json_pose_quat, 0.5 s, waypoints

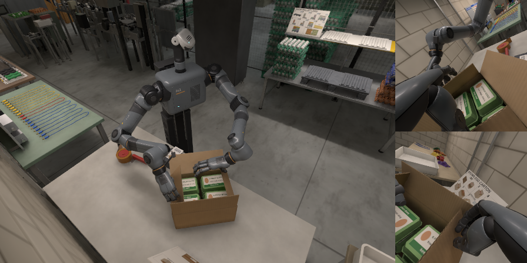R 571 -345 255, 11 24 -97, 96 -26 5, 10, tips 16 33 124, 25 59 124, 6 60 125, -14 60 121. L 566 -143 269, -12 -26 -96, 39 88 -29, 96, tips 17 37 106, 32 -130 106, 6 -131 107, -20 -131 104. Base. Camera 1087 -507 1154, -63 37 -68, 53 85 -4
{"right": {"position": [0.571, -0.345, 0.255], "rotation": [0.059, -0.784, -0.606, -0.118], "gripper": 0.010, "thumb": [0.016, 0.033, 0.124], "index": [0.025, 0.059, 0.124], "middle": [0.006, 0.060, 0.125], "ring": [-0.014, 0.060, 0.121]}, "left": {"position": [0.566, -0.143, 0.269], "rotation": [0.033, -0.206, -0.968, 0.140], "gripper": 0.096, "thumb": [0.017, 0.037, 0.106], "index": [0.032, -0.130, 0.106], "middle": [0.006, -0.131, 0.107], "ring": [-0.020, -0.131, 0.104]}, "base": [0.000, 0.000, 0.000]}

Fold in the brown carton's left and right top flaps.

{"right": {"position": [0.585, -0.312, 0.199], "rotation": [0.061, -0.783, -0.606, -0.122], "gripper": 0.011, "index": [0.025, 0.062, 0.125], "ring": [-0.014, 0.061, 0.121]}, "left": {"position": [0.545, -0.187, 0.197], "rotation": [0.015, -0.205, -0.976, 0.068], "index": [0.032, -0.131, 0.107], "middle": [0.006, -0.132, 0.107], "ring": [-0.021, -0.131, 0.104]}}
